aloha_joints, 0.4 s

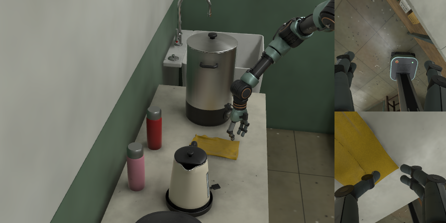R joints -38 52 84 55 -50 167, 194 -540 47, -1 0 -100, -99 -12 2, 37, tips 0 -28 145, 12 27 146, -12 27 146. L joints 25 0 80 0 -105 90, 544 237 216, 0 0 -100, 0 -100 0, 126, tips 0 75 145, 12 -74 147, -12 -74 147. Torso joints 927. Camera 1381 611 1161, -49 -70 -52, -82 57 0
[0.430, -0.001, 1.405, -0.002, -1.835, 1.570, 1.00, 0.000, 0.075, 0.145, 0.012, -0.074, 0.147, -0.012, -0.074, 0.147, -0.658, 0.907, 1.473, 0.965, -0.868, 2.920, 0.30, 0.000, -0.028, 0.145, 0.012, 0.027, 0.146, -0.012, 0.027, 0.146, 0.927]

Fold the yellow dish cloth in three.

[0.430, -0.001, 1.405, -0.002, -1.836, 1.570, 1.00, 0.000, 0.075, 0.145, 0.012, -0.074, 0.147, -0.012, -0.074, 0.147, -0.592, 0.836, 1.400, 0.931, -0.885, 2.922, 0.30, 0.000, -0.028, 0.145, 0.012, 0.027, 0.146, -0.012, 0.028, 0.146, 0.927]
